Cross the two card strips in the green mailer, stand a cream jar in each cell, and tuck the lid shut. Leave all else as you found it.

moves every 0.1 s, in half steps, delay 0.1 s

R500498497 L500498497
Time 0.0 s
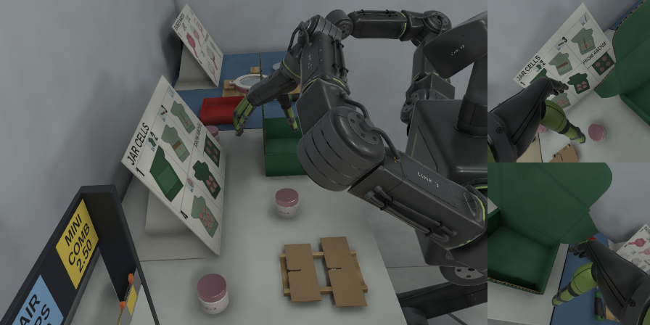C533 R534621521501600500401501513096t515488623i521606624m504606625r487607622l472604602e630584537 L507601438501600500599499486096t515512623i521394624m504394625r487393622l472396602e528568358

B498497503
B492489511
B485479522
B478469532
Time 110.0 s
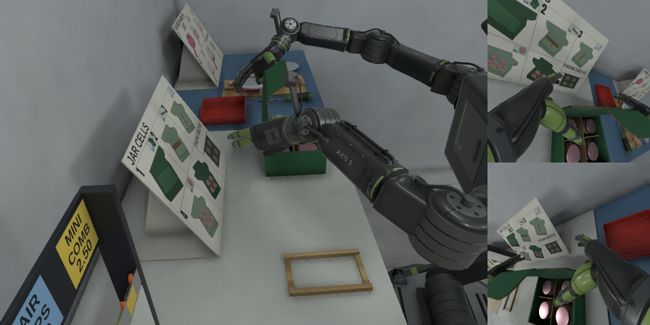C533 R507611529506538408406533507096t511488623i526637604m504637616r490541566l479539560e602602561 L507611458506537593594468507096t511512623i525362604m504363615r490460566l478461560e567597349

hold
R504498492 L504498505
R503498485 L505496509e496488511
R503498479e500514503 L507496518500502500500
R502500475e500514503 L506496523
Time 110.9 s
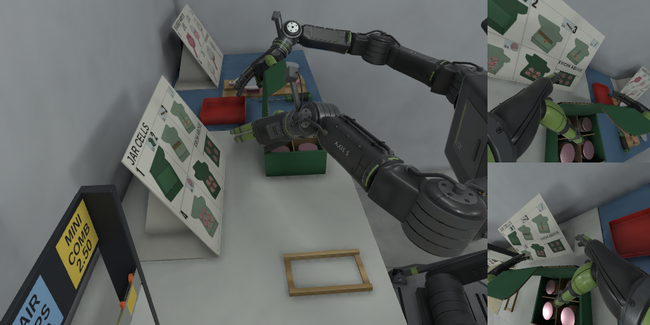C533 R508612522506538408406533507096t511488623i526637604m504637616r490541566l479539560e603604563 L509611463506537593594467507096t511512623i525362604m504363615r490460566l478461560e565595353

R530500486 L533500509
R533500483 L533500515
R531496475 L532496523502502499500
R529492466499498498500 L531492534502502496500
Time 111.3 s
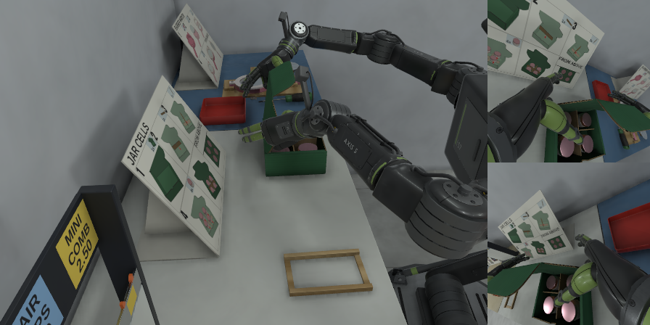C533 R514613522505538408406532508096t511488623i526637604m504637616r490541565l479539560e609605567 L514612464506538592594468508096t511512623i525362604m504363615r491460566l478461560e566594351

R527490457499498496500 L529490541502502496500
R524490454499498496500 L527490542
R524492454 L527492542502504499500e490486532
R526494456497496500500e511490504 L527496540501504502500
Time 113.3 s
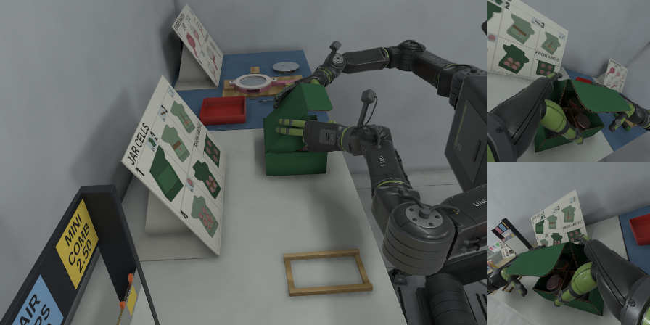C533 R538625508497538407400491500096t511488623i526637604m504639614r490541566l479539560e635617577 L539625478497538593600509500096t511512623i526363604m503359612r490460566l478461560e561610357

Rm500496503 Lm504506504
Rm500494505 Lm499506505
Rm500492506 L502496496m497504504
L502496496m494504504
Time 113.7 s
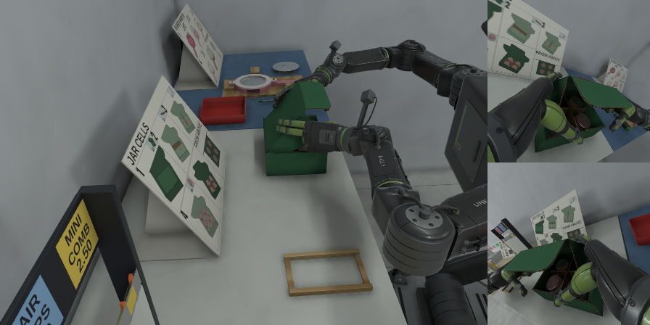C533 R538625508497538407400492500096t511488623i526637604m504638614r490541566l479539560e635617577 L538625478497538593600508500096t511512623i526363604m508361613r490460566l478461560e561610357

Rm499493505 L500498497m492506505
Rm499495504 Lm492507505
Rm499497503 Lm494507504
Rm499501500 Lm498504502
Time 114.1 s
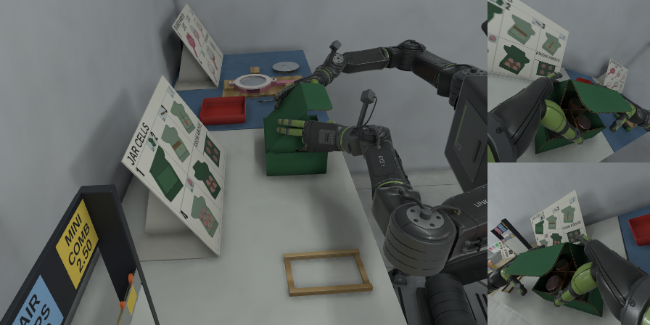C533 R538625508496538407400491501096t511488623i526637604m504633618r490541566l479539560e635617577 L538624477497538593600509500096t511512623i526363604m501365617r490460566l478461560e561610357

Rm500504497 Lm502501499
R502498499m500505495 Lm506497497
R499496511m500505495 Lm509494494
R499492530m500502497 Lm509491493
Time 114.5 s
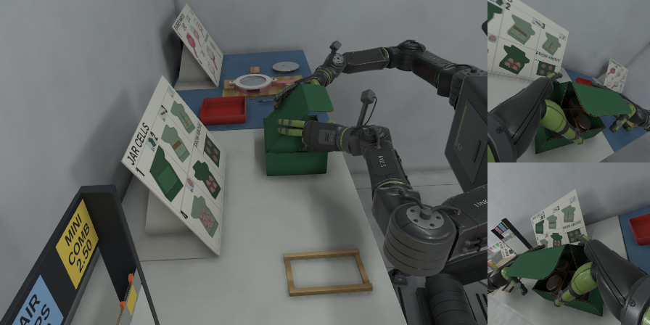C533 R538626508497538407400492500096t511488623i526637604m504637616r490541566l479539560e635617577 L538625477497538593600509500096t511512623i526363604m503367617r490460566l478461560e561610357

R499486550m500499501 Lm505493495
R498482564m500497502 Lm499500502
R498486551m500498502 Lm494503504
R500490531 Lm493506505
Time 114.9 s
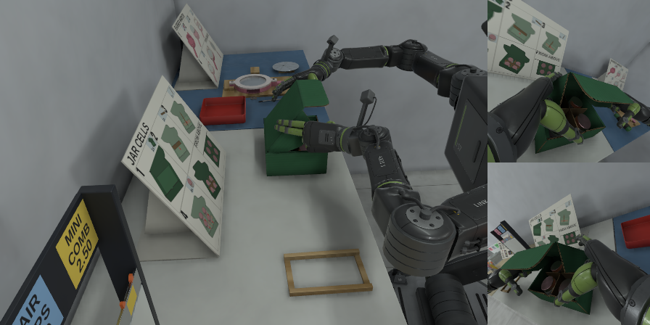C533 R537623518497537407400492500096t511488623i526637604m504638614r490541566l479539560e637617577 L538625477497538593600508500096t511512623i526363604m511358611r490460566l478461560e561610357

R500494513 Lm490511508
Lm490514508
Lm490514508
L504502499m493511505
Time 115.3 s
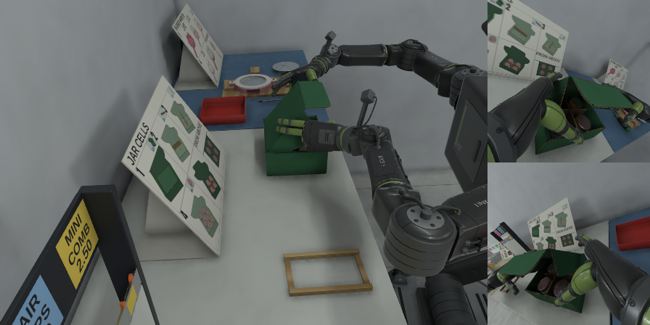C533 R537622523497537407400492500096t511488623i526637603m504637615r490541566l479539560e637617577 L538624477497538593600509500096t511512623i526363604m503365617r490460566l478461560e561610357

Lm497505502
R503498497 Lm502499499
Rt504502501i500493506m501490505 Lm507493496
R500494500504500502500t504511502i498449522m503458510e498490501 Lm510491495
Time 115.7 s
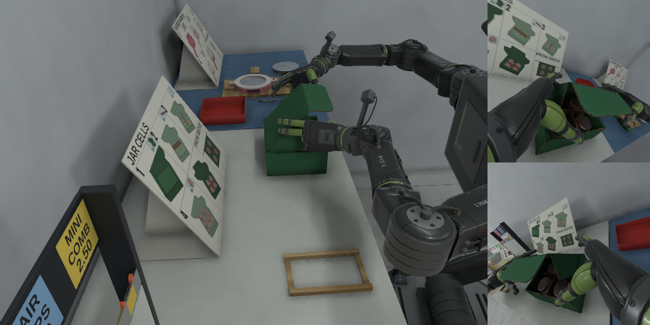C533 R537623523497537407400492500096t511488623i526637604m504637615r490541566l479539560e637617577 L538624477497538593600510500096t511512623i526363604m500369619r490460566l478461560e561610357

R497488503510498500500 Lm510492494
R495478507519496498500t501513501i498460513 Lm508494495
R490472510527494498500t501510500i500489502m500488500 Lm501498499
R489466515534494498500t500509499i500495500m500488500 Lm494503503
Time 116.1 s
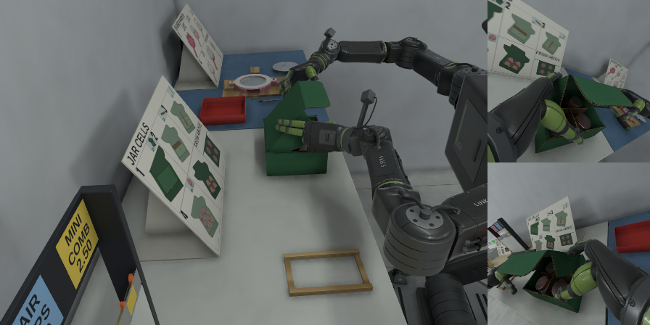C533 R536621524498544410400492498078t515500625i524589625m507597625r490541566l479539560e635614577 L538625477497538593600509500096t511512623i526363604m512359612r490460566l478461560e561610357

R487464516537494498500t500499500i500499500m500498500 Lm489510508
R487462516537494498500t500510500i500491500m500494500r500500499l500500499 Lm490513509
R487464513536494496500t500503500i500498500m500495500r500499500l501500500 Lm490514508
R487464513536494496500t501513499i500496499m500493499r500500499l500500499 Lm491512506
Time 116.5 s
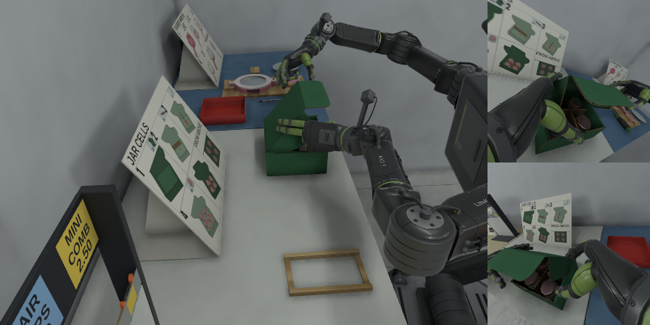C533 R533615528503566425401495491066t515506625i524584626m507589625r490541566l479539560e627609575 L538624477497538593600509500096t511512623i526363604m505363616r490460566l478461560e561610357

R488466510537492495500t500499500i500503500m500497500 Lm492508503
R488470492536494494500t500498500r500500501l500499500 Lm496501500
R490476469534496488500r500500501l500500501e457452470 Lm500495497
R492482447530498480500e451448463 Lm505490494
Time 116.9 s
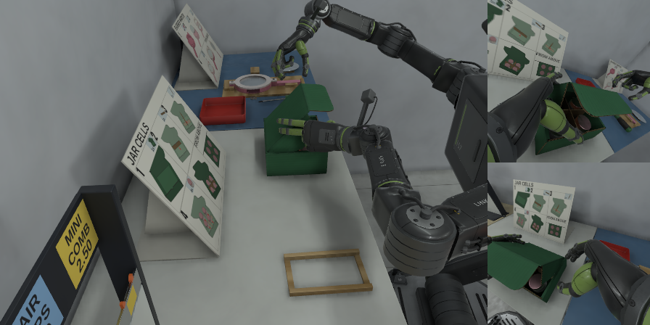C533 R530609531510584446401502486056t515512625i524583626m507583625r490540565l478539559e617600570 L538624477497538593600510500096t511512623i526363604m499370619r490460566l478461560e561610357

R494488427528500477500e445450455 Lm509489493
R494492417527500476500e443450446 Lm511491493
R494492414527500473500 Lm507497498
R494492414527502473500 Lm499504503
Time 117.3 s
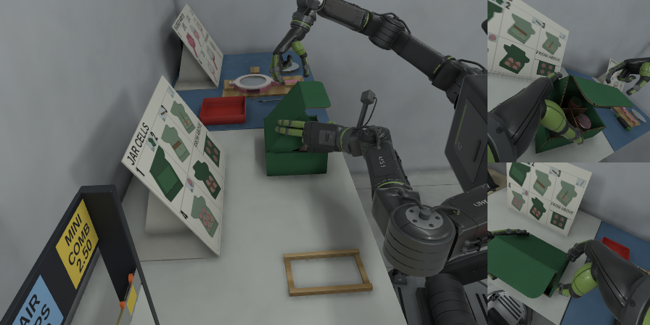C533 R529606518525591465403522488058t515510625i524583626m507583625r490540566l478539560e606589561 L538625477497538593600509500096t511512623i526363604m508358611r490460566l478461560e561610357

R494494414525502474500 Lm495506505
R497496417525500477500 Lm491510507
R501498422523500478500 Lm490513508
R509502438520500489500e476476442 Lm490514508
